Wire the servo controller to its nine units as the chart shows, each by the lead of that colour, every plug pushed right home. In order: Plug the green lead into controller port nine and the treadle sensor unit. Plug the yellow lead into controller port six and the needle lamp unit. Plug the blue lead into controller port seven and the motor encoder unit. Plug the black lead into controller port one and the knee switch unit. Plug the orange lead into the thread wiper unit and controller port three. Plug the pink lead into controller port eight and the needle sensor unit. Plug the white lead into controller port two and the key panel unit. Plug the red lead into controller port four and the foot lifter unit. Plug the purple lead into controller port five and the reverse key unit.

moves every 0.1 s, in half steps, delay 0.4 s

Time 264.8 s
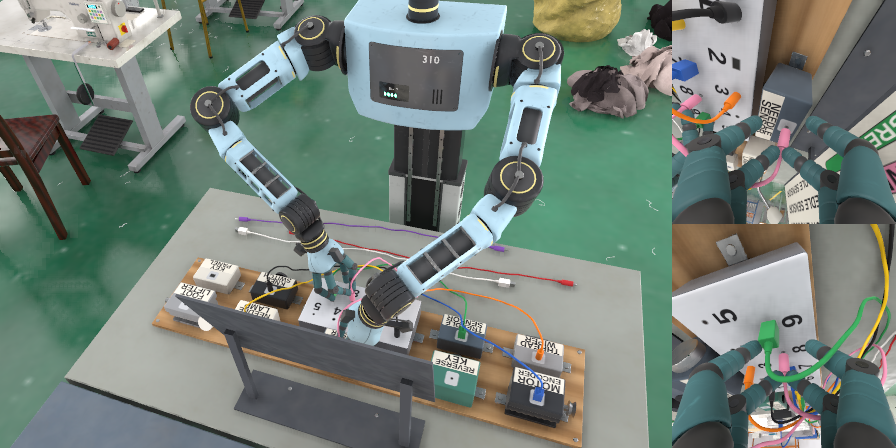C544 R486746445538590477556497583044t518470631i519530632m481509629r481493629e419661508 L488738405463591518493517402044t519530631i519470631m481488631r481505628e567666439

R500520502 L500518504
R500510502t501501500 L500508504
R500500502e500492492 L500498504
R500498502 L500498504
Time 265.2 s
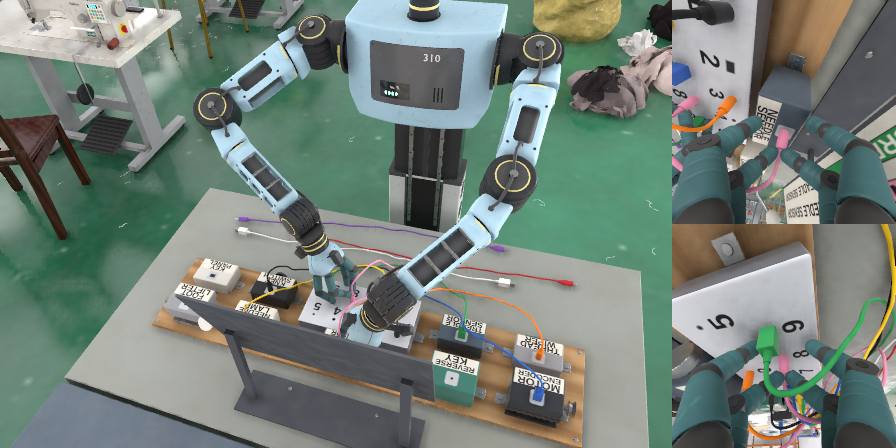C544 R486747445539589476556497583044t518470631i519530632m481509629r481493628e420661508 L489740404461591518493516402044t519530631i519470631m481487631r481503626e566667440

L500498504
Rt499500500
hold
hold
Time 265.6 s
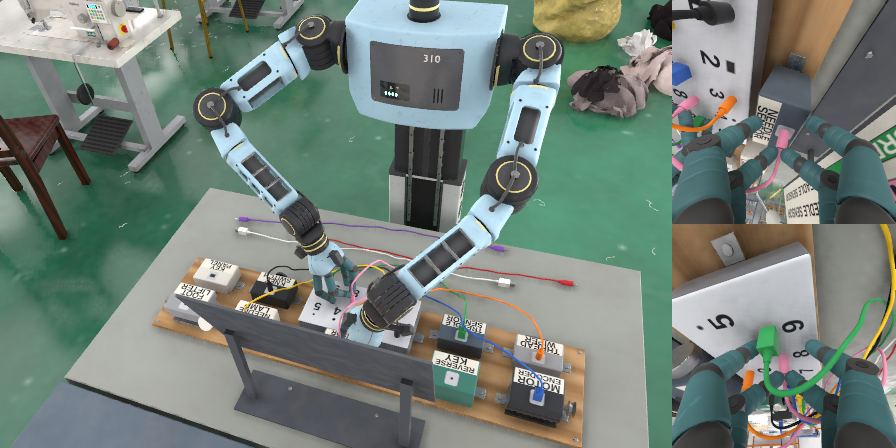C544 R486747445539589477556497582043t519471631i519530632m481509629r481493628e419661507 L489739404462591518493517402044t519530631i519470631m481487631r481504627e567667439

Lm500501500r500512503
Lm500502500r500513504
Lr500514504
L502500502m500503499r500511502
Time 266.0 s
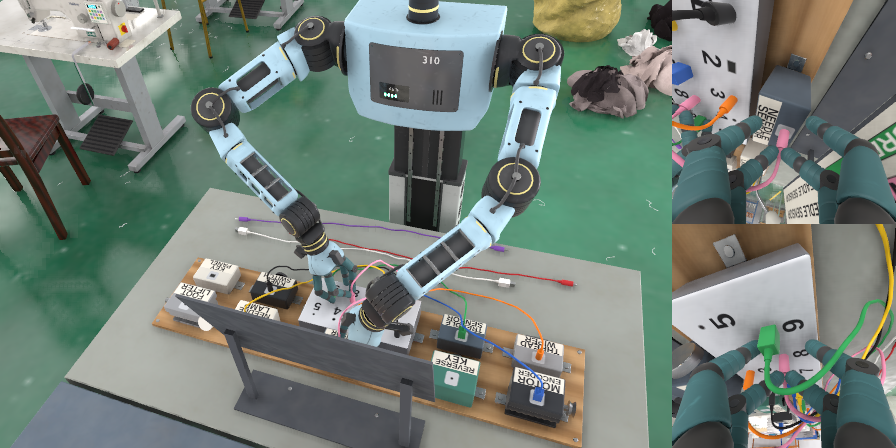C544 R486747445538590477556497583043t518471631i519530632m481509629r481493629e419660507 L488739404463591518493517402044t519530631i519470631m481487631r481504627e568667439

Lm500503499r500501500
Lm500504498r500496499
Lr500494498
Lr500495499
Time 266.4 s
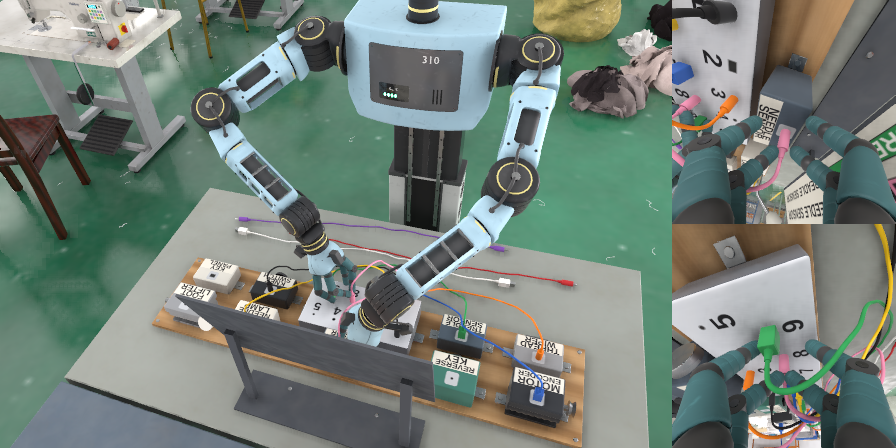C544 R486747446538590477556497583043t518471631i519530632m481508629r481493628e419660507 L488739405463591518493517402044t519530631i519470631m481487631r481517631e567666439

hold
hold
Rm500507500r500490502 Lm500503499
Rm500508499r500489501 Lm500502500
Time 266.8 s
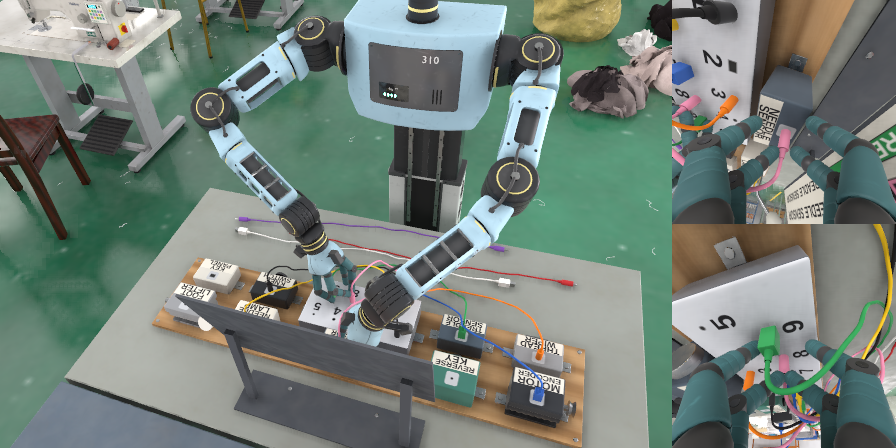C544 R486747446538590477556497583043t518471631i519530632m481508629r481493628e419660507 L488739405463591518493517402044t519530631i519470631m481488631r481513630e567666439

hold
Rr500491501
Rm500500502r500500501
Rm500498502r500504501
Rm500497502r500505501 Lm500503499
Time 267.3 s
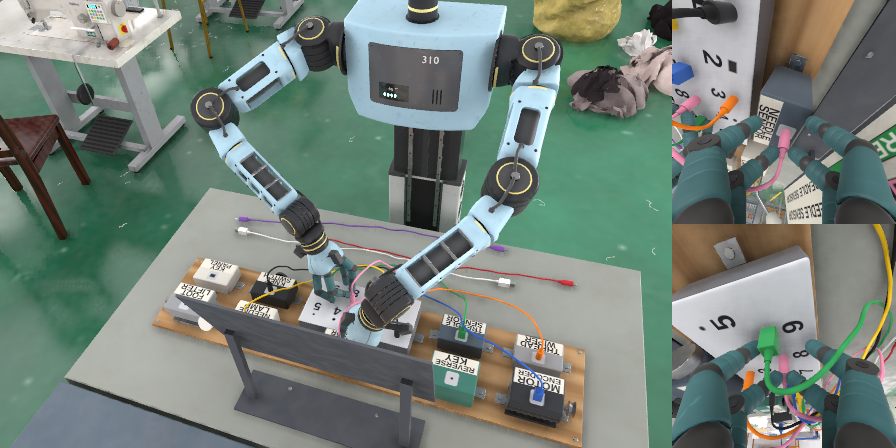C544 R486747446538590478556497583043t518471631i519530632m481511628r481489629e419660507 L488739405463591518493517402044t519530631i519470631m481488631r481512630e567666439

Rm500498502
Lm500504499
hold
Rr500501500 Lm500504498
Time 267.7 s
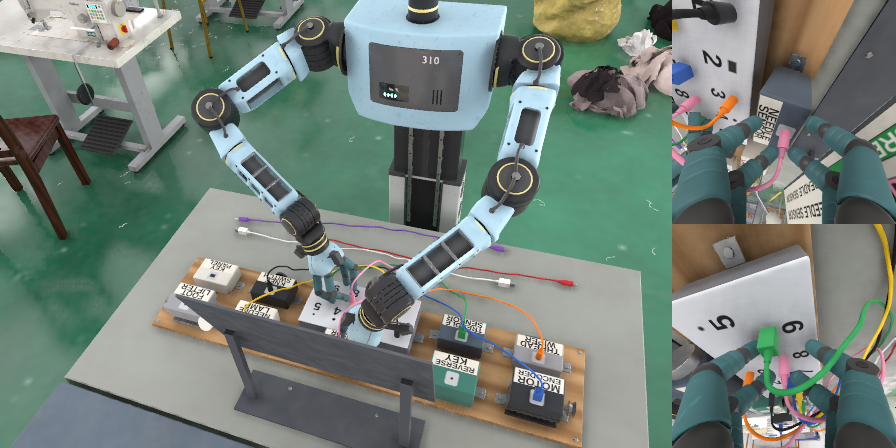C544 R486747446538590478556497583043t518471631i519530632m481514630r481485630e419660507 L488739405463591518493517402044t519530631i519470631m481487631r481512630e567666439

Rm500499500
hold
R500496500m500498499 L504496500m500503498
R494476504502500502500 L510476498
R488452508502498504500 L518450494498500496500m500503499
R480422516506498512500 L528418492496502488500m500503500
R472406522512496522500m500501500 L538402496494504478500m500501501
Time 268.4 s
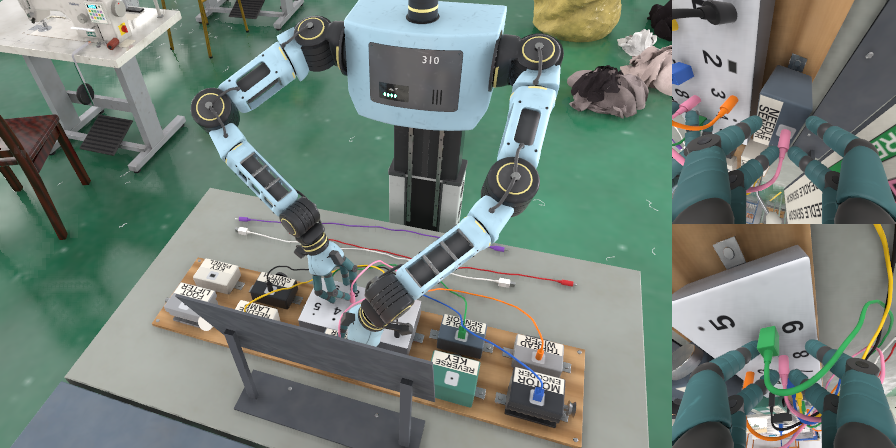C544 R486747446538590478556497583043t518471631i519530632m481513631r481487631e419660507 L488739405463591518493517402044t519530631i519470631m481488631r481512630e567666439

R464412534516494532500 L552410513492508468500m500499501r500500501
R460432544520492538500 L564436535490510462500
R453460556520492540500 L573466553488510458500
R449478563522492542500e496470496 L579486565488510456500m500499500r500500501
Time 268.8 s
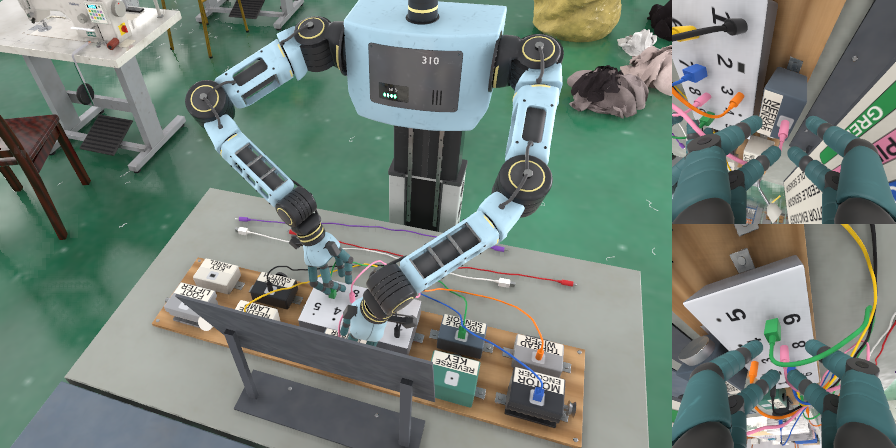C544 R482736448532593481556498583043t518471631i519530632m481511630r481487631e416654510 L492728403469594516493515401044t519530631i519470631m481490630r481512630e573661435

R445494569522494542500e498478496 L583500573488510456500
R445504569522494542500e500486494 L585508575490510456500
R445514569522494542500e502496492 L585512575490510456500
R447520567522492542500e506502486 L585514575490510456500
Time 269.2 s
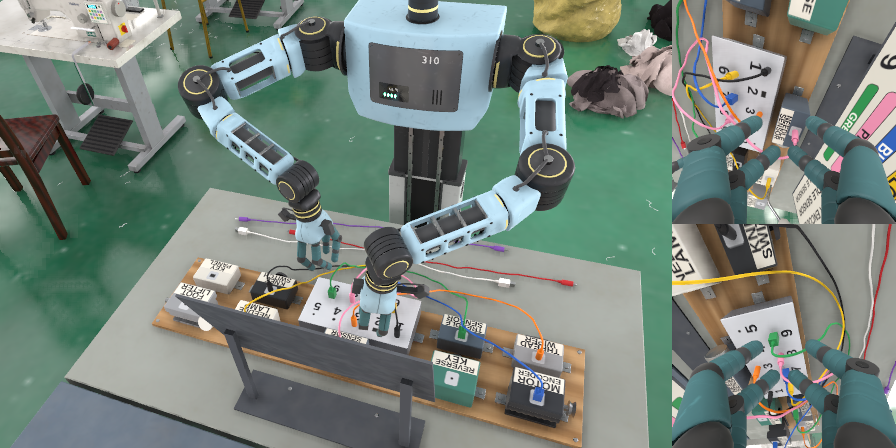C544 R473727456511599492552501585043t518471631i519530632m481512631r481487631e414648511 L504720410492599510491509401044t519530631i519470631m481488631r481512631e580654431

R449528567522492542500e508508482 L583516577490510454500
R449530567520492542500e510510480 L583518575488510454500
R449532569520492542500 L581524575488510456500
R449532567520494542500 L579532573488510456500
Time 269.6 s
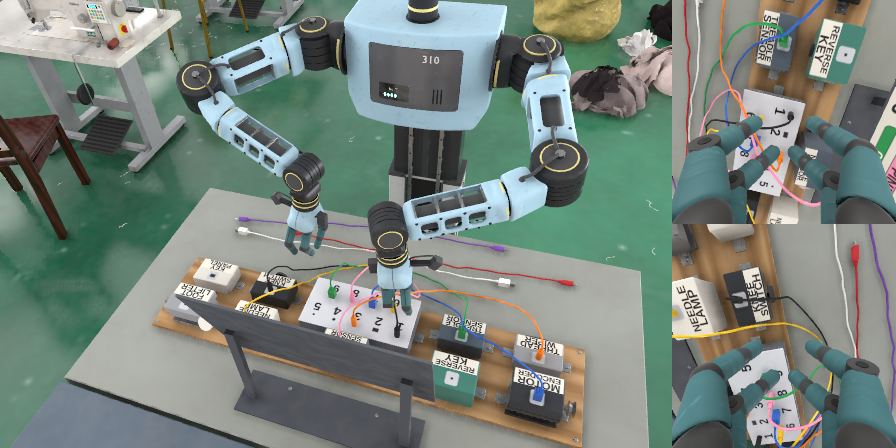C544 R463729469487599504549503587043t518471631i519530632m481512631r481487631e414646510 L519722423518598503487505401044t519530631i519470631m481488631r481512631e584652431

R449532567520494542500 L575540571488510456500e464510506
R449532567522494542500 L573548569488510456500e452508508
R449534567522492542500 L571552567488508456500
R451534568520492542500 L571554569488508456500
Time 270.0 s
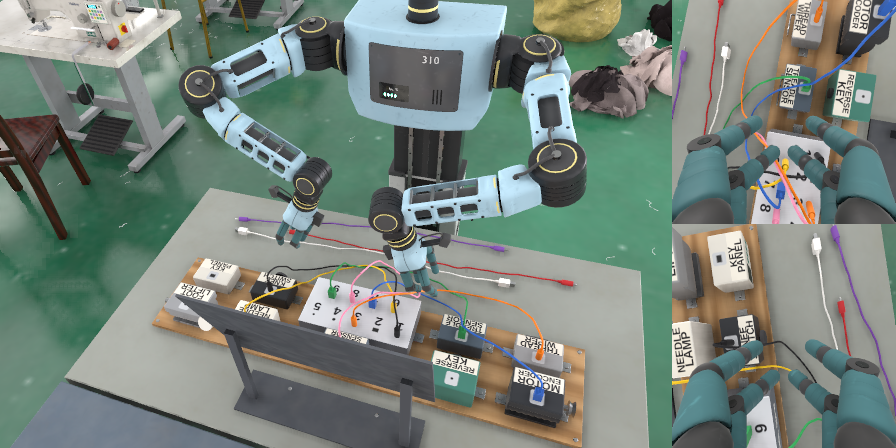C544 R453734480463592514544504590043t518471631i519530632m481512631r481487631e416648508 L534726435542591493482501402044t519530631i519470631m481488631r481512631e583653431

R451536568520492542500 L571554569488508456500
R451536568520492542500 L571556571488510456500
R451536568520492542500 L571558569488510458500
R451538570520494540500 L571560571488510458500
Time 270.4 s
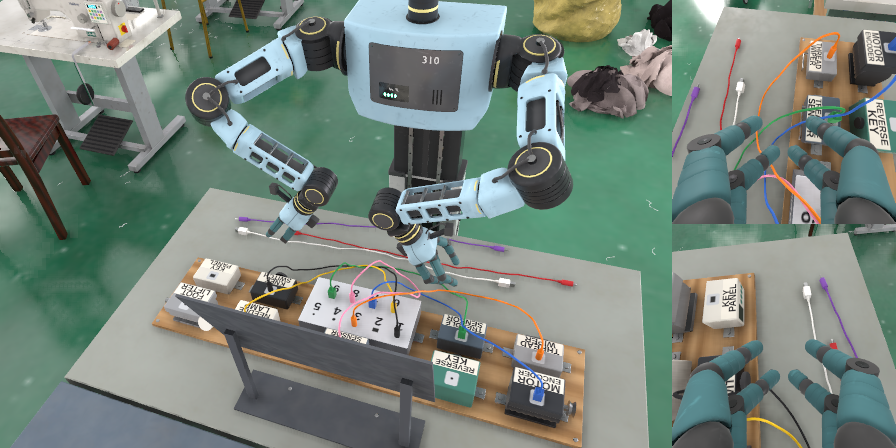C544 R444740492441578523540503592043t518471631i519530632m481512631r481487631e419654504 L547734446563576484477499403044t519530631i519470631m481488631r481512631e575656433

R447544573518494538500 L573564571490508464500
R445550575516494534500 L573566569492508470500
R455548562512496524500 L559562553494504482500
R470542542 L540550536
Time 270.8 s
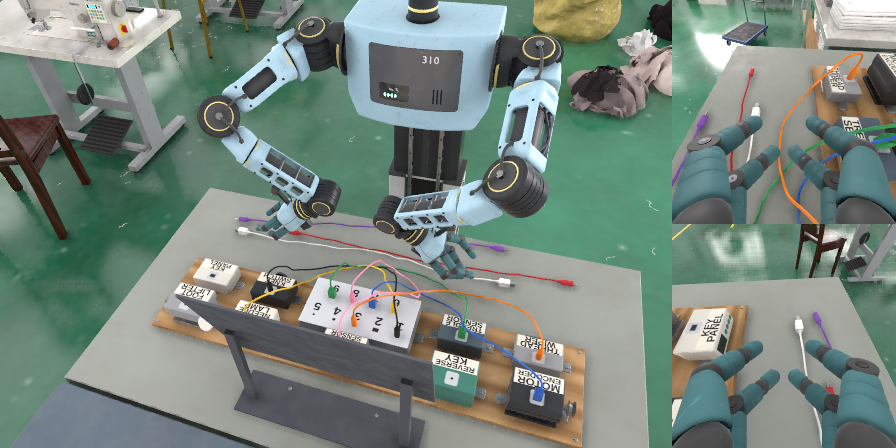C544 R436746502425560527535502593043t518471631i519530632m481512631r481487631e422660502 L558743456578558476471499404044t519530631i519470631m481488631r481512631e570665438

R486528522 L520532516
R496514508500498500500
L504504502
hold
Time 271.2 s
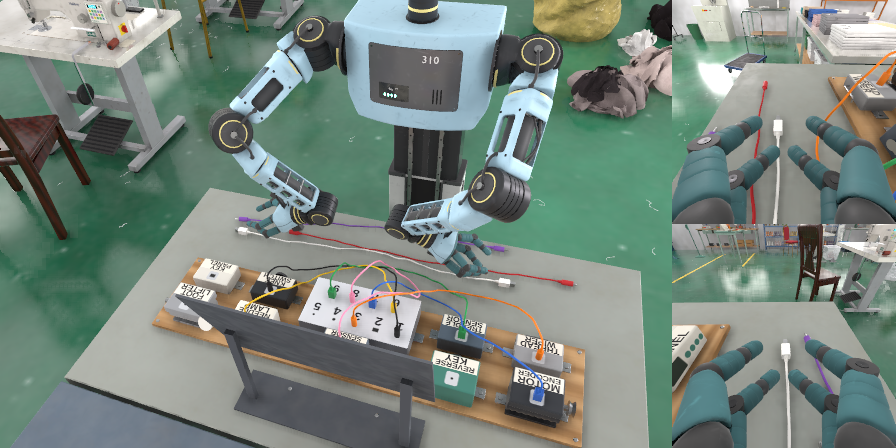C544 R427754514415543530533500594043t518471631i519530632m481512631r481487631e426669503 L569754467586542471468500405044t519530631i519470631m481488631r481512631e566678447

hold
R502498502
R496500504 L508502500
R472508510 L536510488500496500500
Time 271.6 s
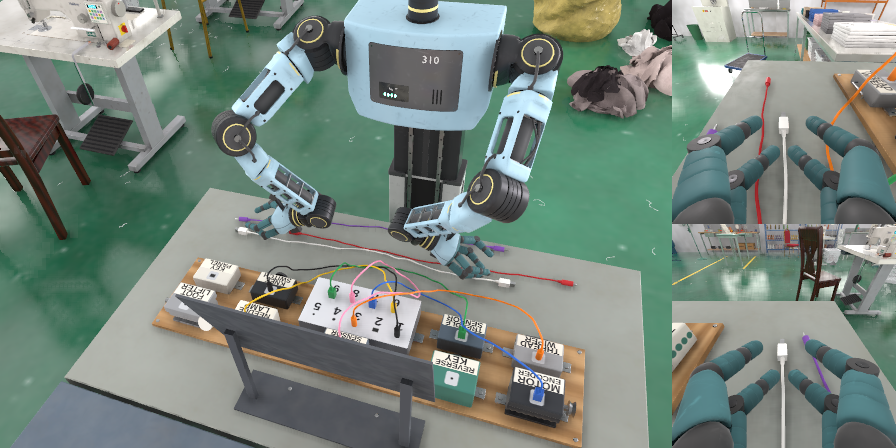C544 R425757515414542529532500595043t518471631i519530632m481512631r481487631e428672504 L571757468586542471468500405044t519530631i519470631m481488631r481512631e566681449

R448518515500498500500e482498528 L562520479502494500500
R448528515498496500500e486504530 L562528479502494500500
R464530512 L542532488500496500500
R484526506 L520528496
R496520504 L508520500
